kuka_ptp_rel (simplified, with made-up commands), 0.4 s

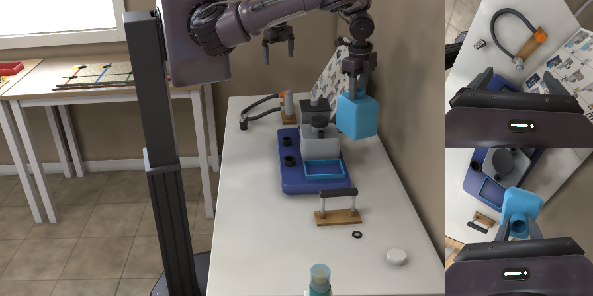R joints 112 26 -119 93 -70 18 39, 516 -127 293, 0 0 -100, 89 45 0, 37. L joints 126 71 -136 110 -75 6 -124, 421 372 269, 1 0 -100, 94 34 1, 110. Torso joints 869. Base. Camera -118 -1350 872, 14 86 -49, 98 -20 -8

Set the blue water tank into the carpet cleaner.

R: PTP_REL {A1 6.68, A2 5.62, A3 -2.25, A4 13.96, A5 1.79, A6 -0.30, A7 -21.28}
R: GRIP(30.4)
L: PTP_REL {A1 0.10, A2 0.01, A3 0.03, A4 -0.02, A5 -0.12, A6 0.08, A7 -0.03}
SET_torso({t1 -0.8})
